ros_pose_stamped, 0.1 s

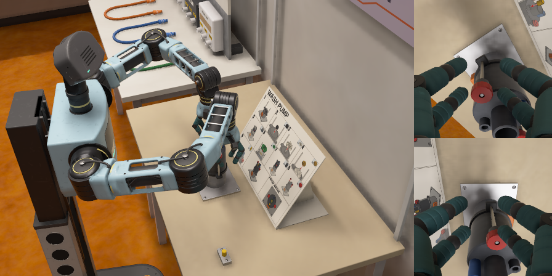R 480 -30 177, -1 -1 -100, -99 -17 1, 30, tips 19 -23 131, 19 23 131, -19 25 131, -19 -22 131. L 449 119 177, 0 0 -100, 91 -41 0, 32, tips 19 24 131, 19 -24 131, -19 -25 131, -19 25 131. Base. Camera 277 -1282 1277, 9 78 -62, 99 -14 -4
right_pose: {position: {x: 0.4798, y: -0.0302, z: 0.1767}, orientation: {x: 0.764, y: -0.645, z: 0.000, w: 0.008}}
right_gripper: {position: 0.0298}
right_thumb: {thumb_x: 0.0185, thumb_y: -0.0231, thumb_z: 0.1308}
right_index: {index_x: 0.0186, index_y: 0.0229, index_z: 0.1308}
right_middle: {middle_x: -0.0186, middle_y: 0.0246, middle_z: 0.1313}
right_ring: {ring_x: -0.0186, ring_y: -0.0221, ring_z: 0.1308}
left_pose: {position: {x: 0.4490, y: 0.1186, z: 0.1765}, orientation: {x: -0.839, y: -0.544, z: -0.001, w: 0.001}}
left_gripper: {position: 0.0323}
left_thumb: {thumb_x: 0.0187, thumb_y: 0.0244, thumb_z: 0.1311}
left_index: {index_x: 0.0186, index_y: -0.0241, index_z: 0.1311}
left_middle: {middle_x: -0.0186, middle_y: -0.0247, middle_z: 0.1312}
left_ring: {ring_x: -0.0186, ring_y: 0.0245, ring_z: 0.1311}
base: {forward: 0.0000, left: 0.0000, turn_left: 0.000}

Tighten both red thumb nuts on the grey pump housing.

right_pose: {position: {x: 0.4725, y: 0.0006, z: 0.1784}, orientation: {x: 0.764, y: -0.645, z: 0.001, w: 0.001}}
right_index: {index_x: 0.0186, index_y: 0.0232, index_z: 0.1309}
right_middle: {middle_x: -0.0186, middle_y: 0.0227, middle_z: 0.1310}
right_ring: {ring_x: -0.0186, ring_y: -0.0220, ring_z: 0.1304}
left_pose: {position: {x: 0.4480, y: 0.1160, z: 0.1773}, orientation: {x: -0.839, y: -0.544, z: -0.002, w: 0.000}}
left_gripper: {position: 0.0324}
left_thumb: {thumb_x: 0.0187, thumb_y: 0.0242, thumb_z: 0.1316}
left_index: {index_x: 0.0186, index_y: -0.0244, index_z: 0.1312}
left_middle: {middle_x: -0.0186, middle_y: -0.0244, middle_z: 0.1312}
left_ring: {ring_x: -0.0186, ring_y: 0.0244, ring_z: 0.1312}
base: {forward: -0.0001, left: 0.0001, turn_left: 0.000}
